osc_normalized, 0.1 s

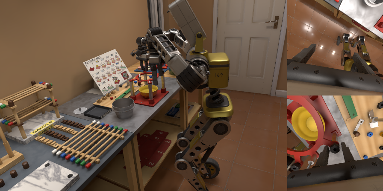R 428 -258 186, 0 0 -100, 81 -58 0, 36. L 240 299 326, 0 0 -100, -8 -100 0, 110. Base. Camera 81 1287 709, 21 -88 -43, -98 -19 -10

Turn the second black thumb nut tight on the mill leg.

[0.001, -0.001, -0.002, 0.011, 0.005, 0.330, 0.35, 0.000, 0.000, 0.000, 0.000, 0.000, 0.000, -1.00, 0.000, 0.000, 0.000]
